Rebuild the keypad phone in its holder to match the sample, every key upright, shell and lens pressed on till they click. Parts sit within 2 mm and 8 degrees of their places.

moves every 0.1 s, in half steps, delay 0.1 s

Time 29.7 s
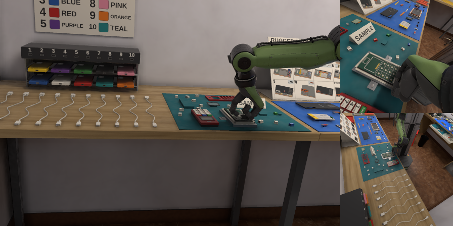C518 R562585501466592520594531515004t517533607i518559608m506545565r490542558e623515475

hold
R502500498
hold
hold
Rt500502498i501496498
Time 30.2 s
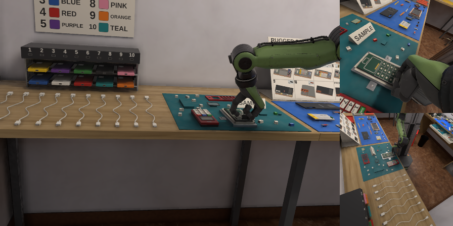C518 R562585501466592520594532515004t517533607i518558608m506545565r490542558e624515475

Rt500501500i500499500
Rt500499500i500501500
Rt500497500i500502500
Rt500496500i500504500
Ri499505500
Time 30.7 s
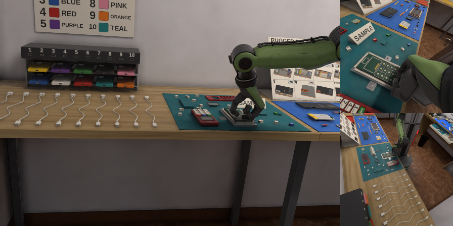C518 R563585500466592520594531515005t517531607i519559608m506545565r490542558e624515475

Ri499505500
hold
Ri499504501
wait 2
R502492500500498498500t500499500i499505501m500499504r500499503
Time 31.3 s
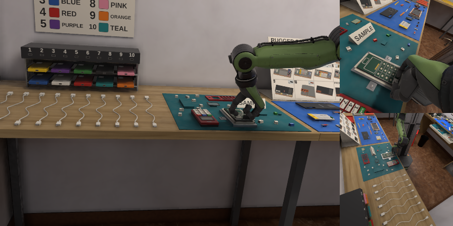C518 R562585501466592520594531515011t517528607i518563607m506545565r490542558e624515475

R508484503501496496500t500499499i499506501m500500506r500499505
R520484515501486494500i499503500m500499507r500498506
R532490527500474490500i500499500m500500505r500499505
R537494536500466488500m500500504
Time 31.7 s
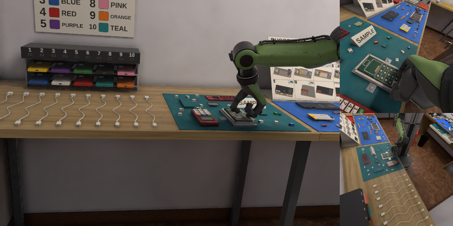C518 R565582502468593519594529520014t517527606i517569608m506544570r490541562e626515476

R539494538500464488500m500500502r500500502
R539494536500466486500
R537494534500468486500
R535494534500466486500
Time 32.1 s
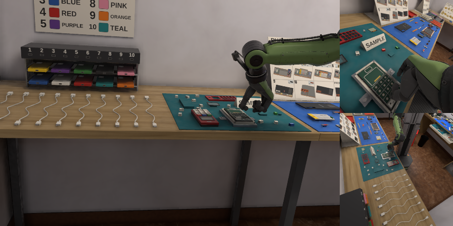C518 R573581509473596511588520543013t517527606i517567608m506544574r490540566e633513482

R535496534500466486500
R535496534500466488500
R533496533500466488500
R534498529500466488500
